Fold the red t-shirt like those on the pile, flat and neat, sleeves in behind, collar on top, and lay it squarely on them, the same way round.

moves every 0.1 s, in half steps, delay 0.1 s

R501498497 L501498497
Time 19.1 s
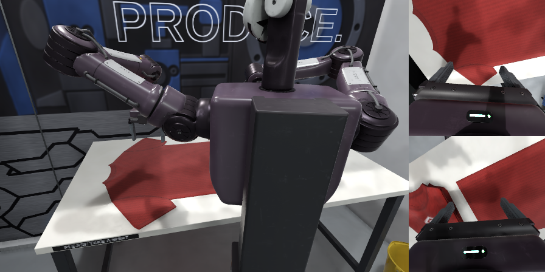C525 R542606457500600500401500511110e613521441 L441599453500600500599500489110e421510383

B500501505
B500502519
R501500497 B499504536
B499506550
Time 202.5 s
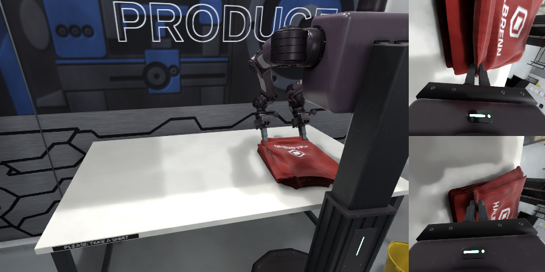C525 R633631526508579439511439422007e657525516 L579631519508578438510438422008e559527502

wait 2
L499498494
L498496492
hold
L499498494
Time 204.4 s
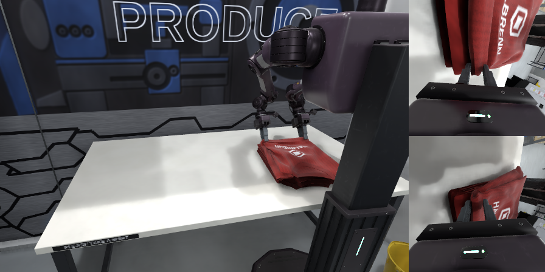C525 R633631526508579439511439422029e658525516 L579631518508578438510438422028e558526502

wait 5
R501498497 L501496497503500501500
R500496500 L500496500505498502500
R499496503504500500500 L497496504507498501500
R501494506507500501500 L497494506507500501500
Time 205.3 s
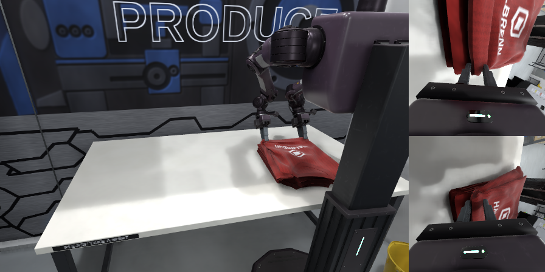C525 R633631527508579440511439421029e657525516 L579631519508580441511440421028e556526502

R502492508510500501500 L498492508508500502500
R500492509510500501500 L498492508510500501500
R500492509510502501500 L499490510512500501500
R499490512513502502500 L498488513512500501500
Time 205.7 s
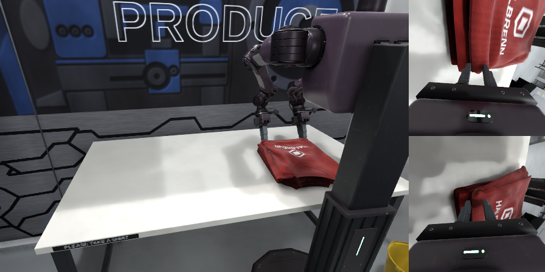C525 R633629529508583445511445417029e661523518 L578630522507584446512446417028e552523503

R499488514513500502500 L497488515513500502500
R500486516513500502500 L499488514513500502500
R498486517514500501500 L497486515513500502500
R501486518514500501500 L495484516514500501500
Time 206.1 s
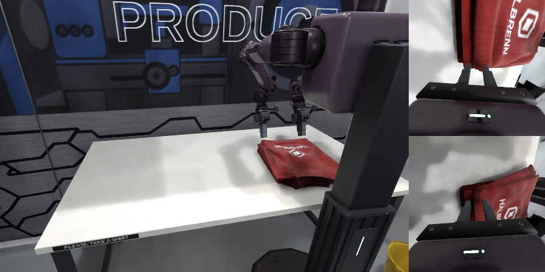C525 R632627533506589454511453412029e667519519 L578627526506589454512454412028e547519502

R500482516514500501500 L495484516514500501500
R501480515514500501500 L494482515515500503500
R501480511513500502500 L494480510513500502500
R501480506513500502500 L497478506513500502500
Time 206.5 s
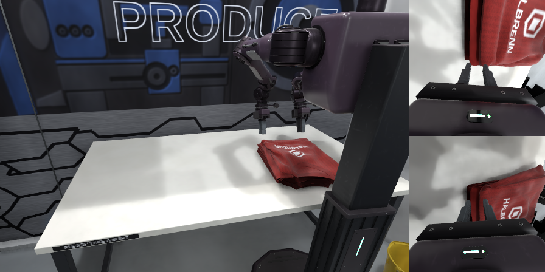C525 R632624538505593464512463408029e672515519 L576624530505593464513464408028e542515502

R503478505513500502500 L495478503513500502500
R505476504513500502500 L494476501512500501500e479476495
R505476502512500501500e517478498 L492474502512500501500
R505474502510500501500e516474500 L491474500510500501500
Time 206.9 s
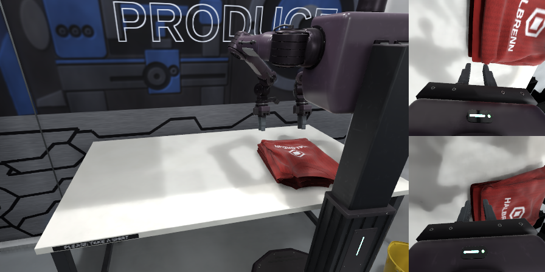C525 R633619539504596473513472405029e679510519 L575619531504596473513473405028e536510500

R505474502510500501500 L493474499510500501500
R507474501510500501500 L493474499510500501500
R507476501507500501500 L492476498508500502500
R507476501507500501500 L492476498507500501500
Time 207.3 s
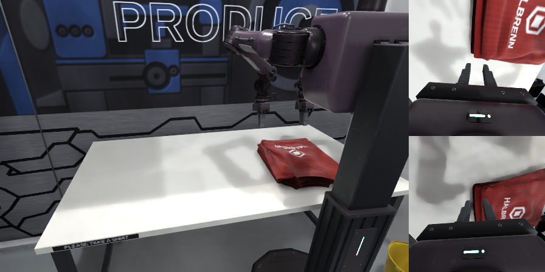C525 R634613540503598480513480403029e684504518 L573613532503598480513480403028e530505498

R507478501507500501500 L492480498507500501500
R506480499505500502500 L492480498
R505484497503500501500 L494484497503500501500
R504486498503500501500 L496486497504500500500
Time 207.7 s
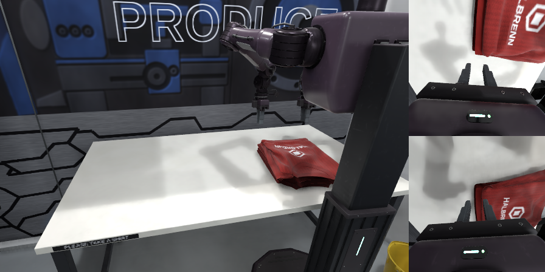C525 R635609541502599484513484402029e688501517 L572609532502599485514484402028e526502496

R502490499 L498490496
R502496499502500499500
hold
hold
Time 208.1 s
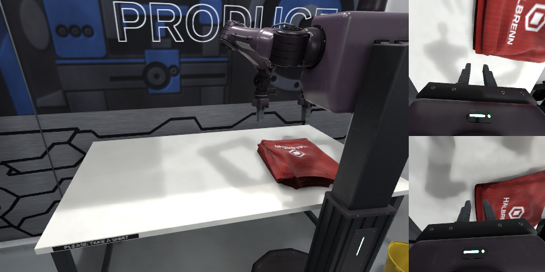C525 R636608541502599486513486402029e689500517 L571608532502599486514486402028e525500495

hold
hold
hold
L500500500
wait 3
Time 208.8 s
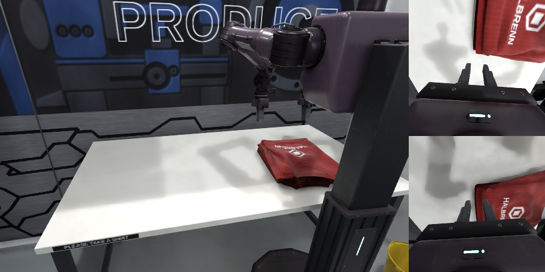C525 R636608541502599486513486402029e689500517 L571608532502599486513486402028e525501495

L501498497 B496500500
B485500500
B471500500
B458499500
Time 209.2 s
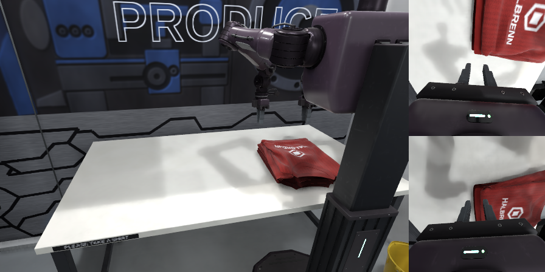C525 R636609538502599485513485402029e690500514 L572609529502599486514485402028e525501492

B449499501
B442499501
R501498497 B440499500
B440499500
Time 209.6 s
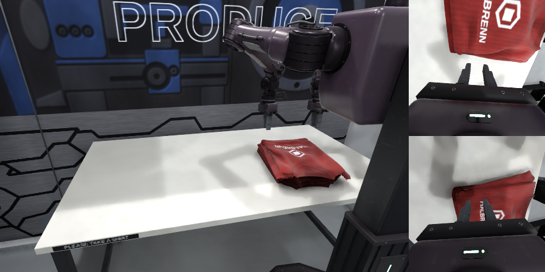C525 R640607513502599486513486402029e693500493 L575607504502599487514486402028e528500471

B444500501
B451500501
B460499500
B471499500
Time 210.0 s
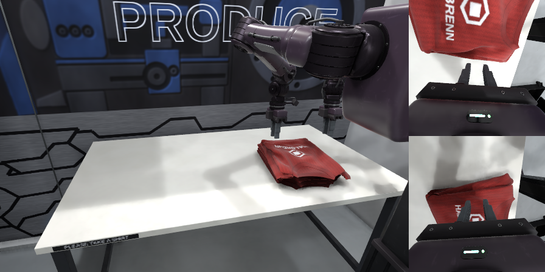C525 R643608490502599486513486402029e696500469 L578608481502599486514486402028e532501446

B484500500
hold
hold
hold
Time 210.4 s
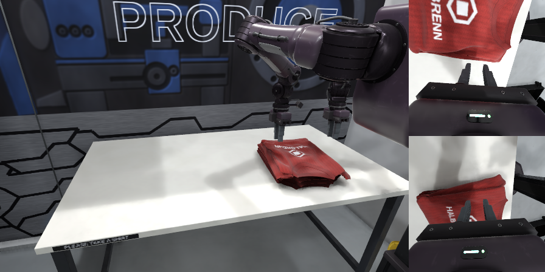C525 R644608484502599486513486402029e697500461 L580608475502599486514486402028e534501438

hold
hold
hold
hold
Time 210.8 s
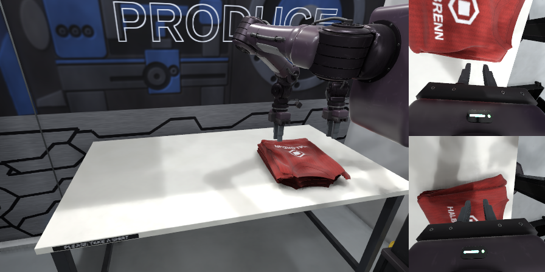C525 R644608484502599486513486402029e698500461 L579608475502599486514486402028e533501438

hold
hold
hold
R507500496502500504504 L494500494503500496504
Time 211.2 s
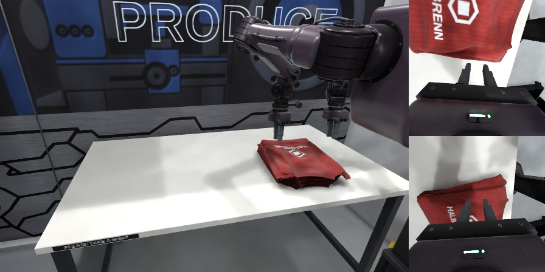C525 R644608485502599486513485402029e697500461 L579608476502599486514486402028e533501438

R513502495503502510509 L489502492505498493510
R516504496504502512500 L485504492506498490500
R516506496504502512515 L485506492508500489515
R517508498503500514500 L482508492508500489500
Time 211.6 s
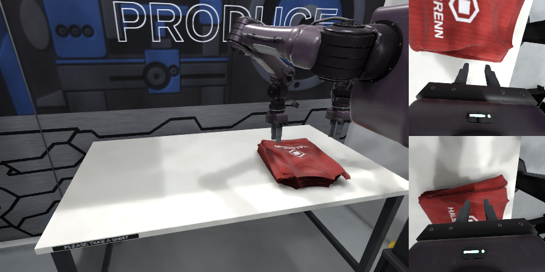C525 R647609484496599488513489402039e703501459 L577609475508599490514489402043e528501435

R519510497503500514506 L480508493507498487507
R520510496504502516500 L481508490508498485500
R519510494502502517506 L481510490508498485505
R519510494502502517500 L482512487508498485500
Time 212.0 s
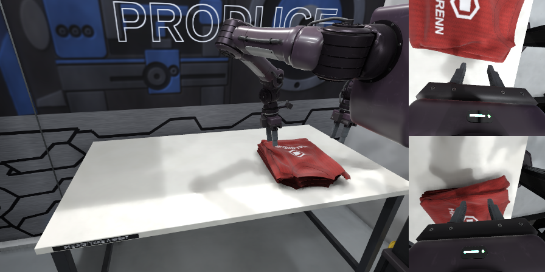C525 R651611484484598490513492401055e714503455 L573611473518598496514493401055e519503429

R519512494505502518505 L482512487508500485505
R519514494503500519500 L480514488507500483500
R519516492502500520503 L483514489508500482504
R519516492502502520500 L483516486508500482500
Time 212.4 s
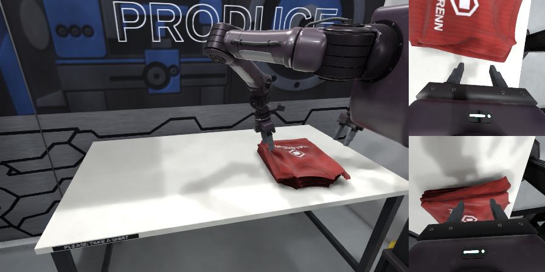C525 R655614483471595492514496401064e724506450 L568614471530595501514496401064e511506420

R518516490502500520500e536532469 L486516487506500481500
R516516491502500521500e532528471 L488518486506500481500
R517518489502500520500e525522475 L488518486506500481500e481530469
R514516488500500521500 L490518485506498481500
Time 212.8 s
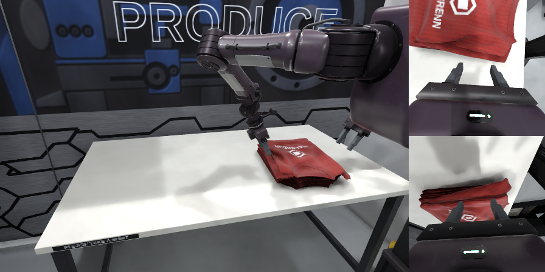C525 R658618481456590494514500401064e732511442 L565618469543590505513499401064e505510412

R512518484498500522500 L489518483505498479500
R511520483499500519500 L490518482505500479500
R513522482499500519500 L491520480503502480500
R511520483497500520500 L493522479503500480500
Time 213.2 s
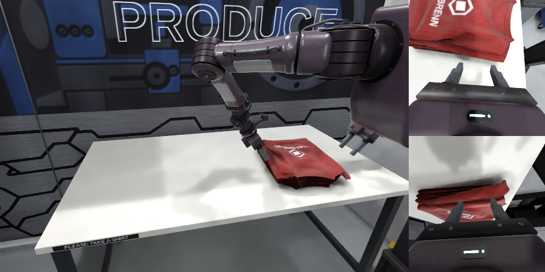C525 R661623478443582493514501401064e737515437 L563623465557582508513501401064e501516405

R511522483497502520500 L496522480503500480500
R509522484497500520500 L497522481501500481500
R508522485496500518500 L498522483502500483500
R505522488498500517500 L500522487502500483500
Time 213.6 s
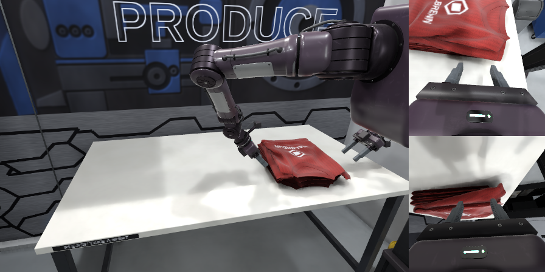C525 R663628475432573491514500401064e739520434 L562628461568573509513500401064e500520402

R503522489499500514500 L501522488503500485500
R501520493499500514500 L502520492501500486500
R499520494498500513500 L502520495502498487500
R499520494499500510500 L504522495503498489500
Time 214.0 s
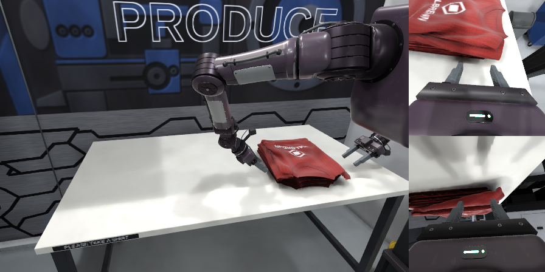C525 R664633473424564489514500401064e738525434 L562633460576564510513500401064e501525402

R497520495499500510500 L504520495501500490500
R495518496499500510500 L505518497500500491500
R495516496499502507500 L505516497501500493500
hold
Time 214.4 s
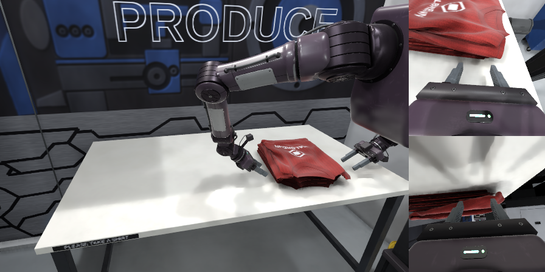C525 R663637473420558488514499401064e735531435 L563638459581558511514499401064e503531403

R501502497501500502500 L501502497
hold
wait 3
R499498498 L500498500
R497498499
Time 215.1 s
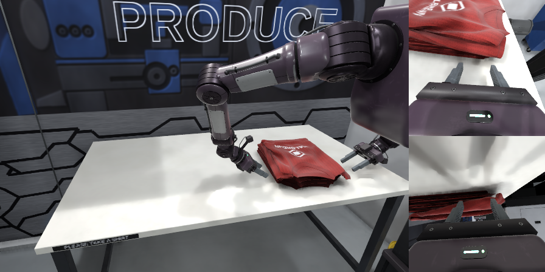C525 R663638472419557489514500401064e735532435 L563638459581558511514500401064e504532403

L500498500
hold
R502500499
hold
R500500496 L504498498
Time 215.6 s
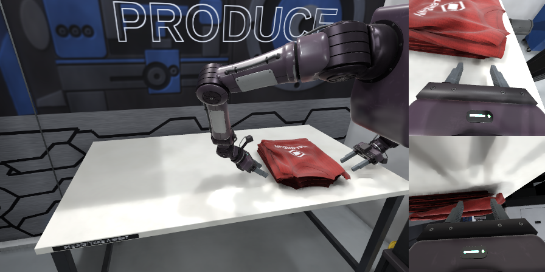C525 R662638473419557489514500401064e734532435 L563638459581558511514500401064e504532403

R500500491 L505498497
R501500488 L505498497
R500502487 L508498498
R498502488 L510500497
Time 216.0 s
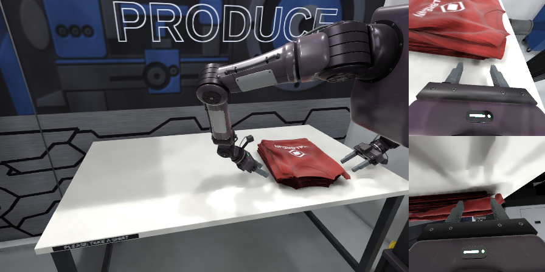C525 R662639472419557489514500401064e735532435 L564638459581558511514500401064e504532403

R498502488 L510500497
R498502488 L508498498
R498502488 L508498498
R496500488 L508498498
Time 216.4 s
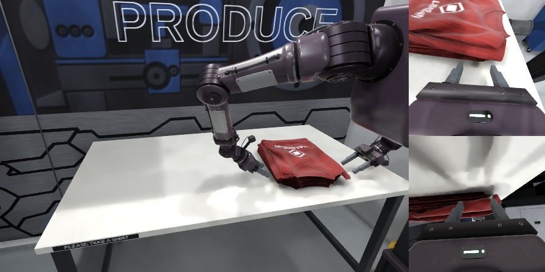C525 R662639469419557489514500401064e735532434 L566638459581558511514500401064e504533403

R496500488 L510498497
R494502489 L510498497502500499500
R493500492 L511500499
R492498493 L512500498
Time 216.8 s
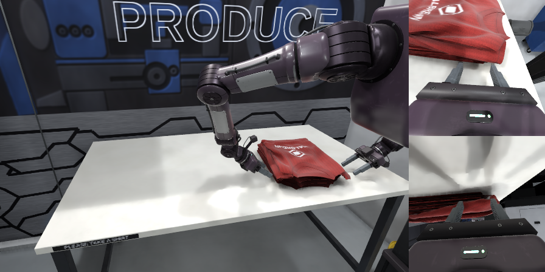C525 R661640467419557489514500401064e736533433 L568638459581557511514500401064e505533403

R490498494 L512498496
R489498497 L510498497
R490498499 L509498500
R490496499e493498508 L509498500
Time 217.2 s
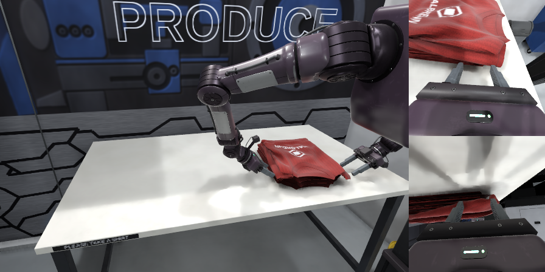C525 R659640466419557489514500401064e735533433 L571638459581557511514500401064e505533404

R490496499e493498508 L506496499499500498500
R488496499501500502500e494502506 L506496499
R488496499 L506496499502500499500
R490494499 L509494500502500499500
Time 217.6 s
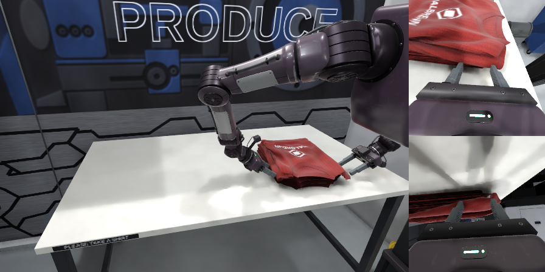C525 R656639466418557489514500401064e735533434 L572638459582557511514500401064e505534404

R490494499 L506492499501500497500
R491494500499500503500 L508492498
R491492500 L508494498
R491492500 L507494501
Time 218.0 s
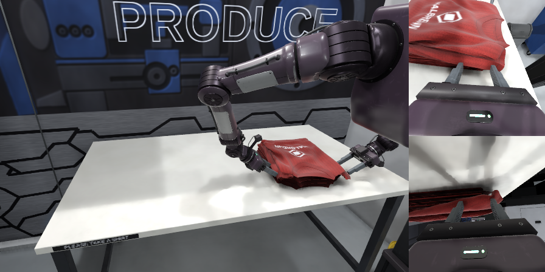C525 R654638467418556489514500401064e734533435 L574637459582555511513500401064e505534404

R491490500 L507494501501500497500
R491490500 L507494501
R494492501 L508496498
R492492502501500502500 L508496498
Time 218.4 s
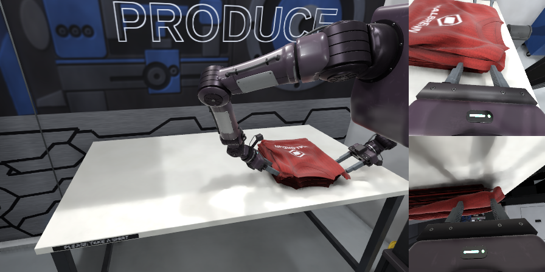C525 R652637467418556489514500401064e734533435 L575636460583554512513500401064e505534404

R491494500 L509498500
R491496500 L511498499499500498500
R489496501498500501500 L511498499
R489496501 L509498500e506500511
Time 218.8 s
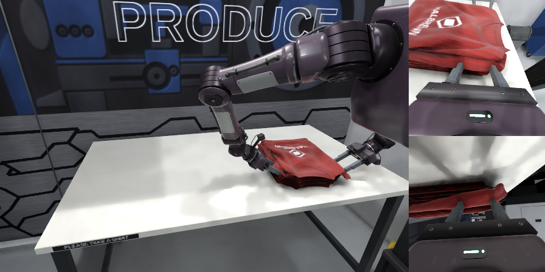C525 R650636468417555489514500401064e734533435 L577635460583554511514500401064e505534404

R488498499 L511498499502500499500e505502509
R488498499501500502500 L512496501e504502507
R490498499 L512498501
R491498500 L513498500
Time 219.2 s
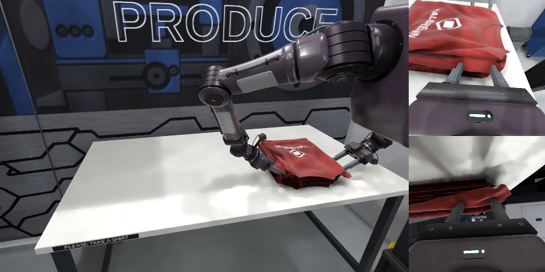C525 R648635468417554488514500401064e733533436 L579635460584553511513500401064e506534405

R489498501 L513498500
R502498499 L499500498
L499500498
hold
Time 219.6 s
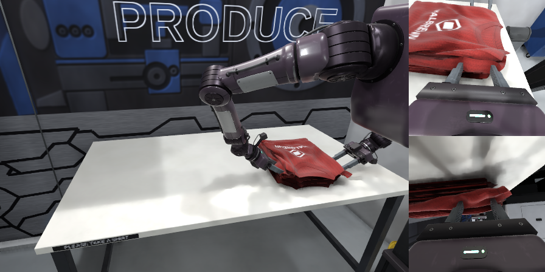C525 R647635469417554488514500401064e733533436 L579635460584554511513500401064e506534406

hold
hold
hold
hold
R499498498499502503500 L504500498
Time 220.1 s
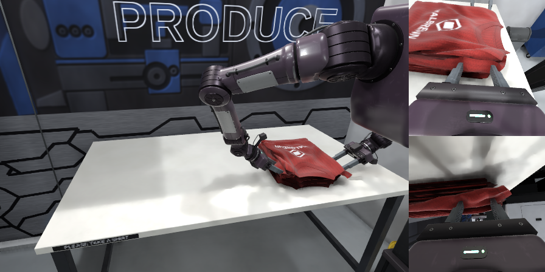C525 R647635469417554488514500401064e733533436 L579635460584553511513500401064e506534405

R496498497 L504498498
R495498498500500504500 L506498499
R493496499 L506498499
R491496500500500504500 L506496499501500497500
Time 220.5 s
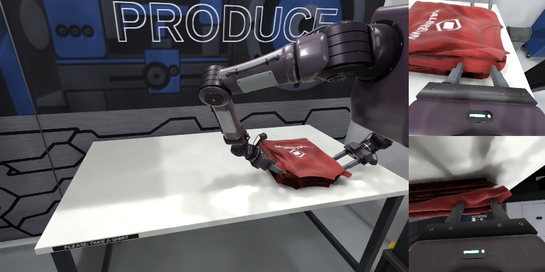C525 R647635469415552489513500401064e733534436 L580635460584554511513500401064e506534405

R487496500500500504500 L509498500
R487496500500500504500
R501498497500500500500 L499498498
R501500497501500502500
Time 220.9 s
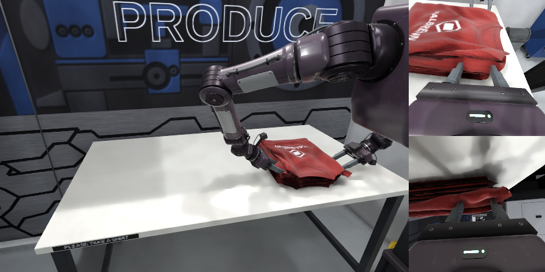C525 R647635469415551488513500401064e732535436 L580634460584553511513500401064e506534406

R498500496
hold
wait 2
R499498498
R499494498499500503500 L502500499500498500500
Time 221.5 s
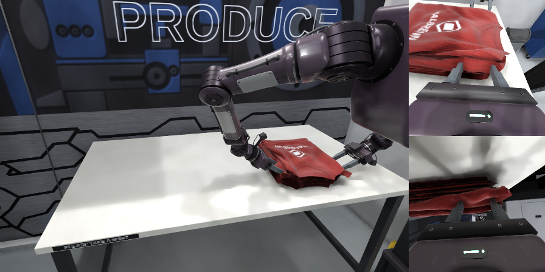C525 R647635469414550488513500401064e733535436 L580634460584553511513500401064e506534405

R499492498500500504500
R499492498
R500492500501500502500 L502498499
R498494501499500503500
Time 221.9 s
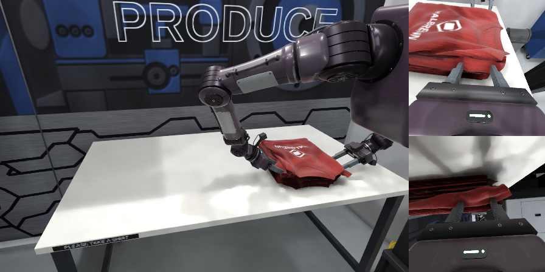C525 R647634469413548488513500401064e733535435 L580634460584552512514500401064e506534405

R498496501499500503500
R496498500499500503500
R491498500500500504500
R488498499
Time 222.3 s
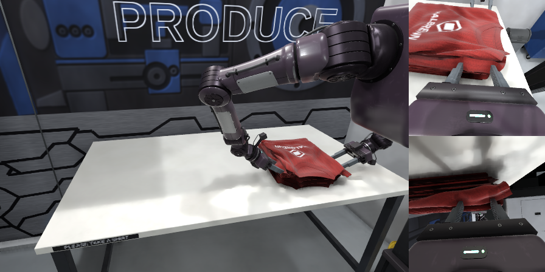C525 R646633469412547488514500401064e733535435 L580634460584553512514500401064e506534405

R488498499499500503500
R488498499499500503500
R491498500
R491498500501500502500
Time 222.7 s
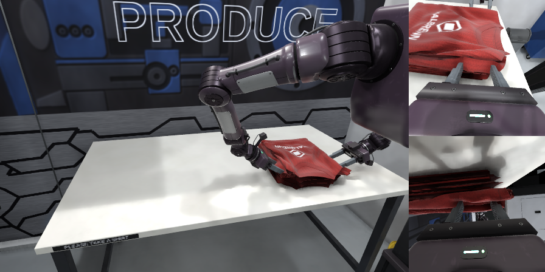C525 R644633469411544488514500401064e731537436 L580634460584553512514500401064e506534405

R491498500500500504500
R491500500
R492500502
R492498502501500502500
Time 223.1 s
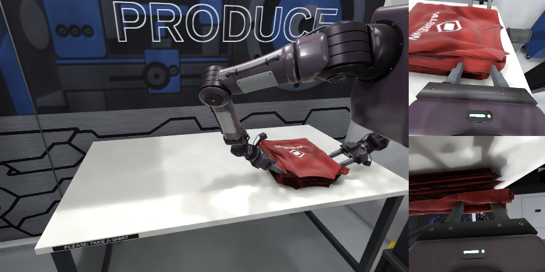C525 R642633470410543488514500401064e730538436 L580634460584553512514500401064e506534405

R491500500
R493500499499500503500
R496500500
R497500499
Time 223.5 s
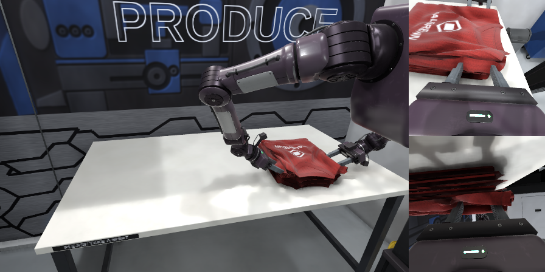C525 R640633471410541488513500401064e729539437 L580634460584553512514500401064e506534405

hold
hold
hold
R504494498 L498496496
R509492500501500497500 L494494497
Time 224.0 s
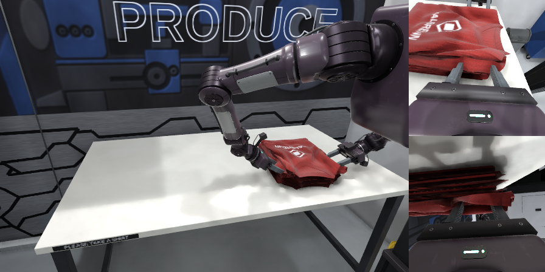C525 R639633471410541488513500401064e729539437 L580634460584553512514500401064e506534405

R513490500 L492492498501500502500
R513488500500500496500 L489490497
R515488499502500495500 L489488497499502503500
R516488500502500495500 L489488497
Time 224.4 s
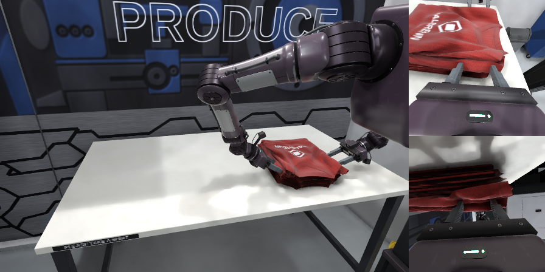C525 R642630471411544488513500401064e731537436 L578633460584553512514500401064e505532404

R518488499502500495500 L489488497499500503500
R518488499502500495500 L486490496
R520490498501500493500 L486490496500500504500
R518490499501500493500 L488490495
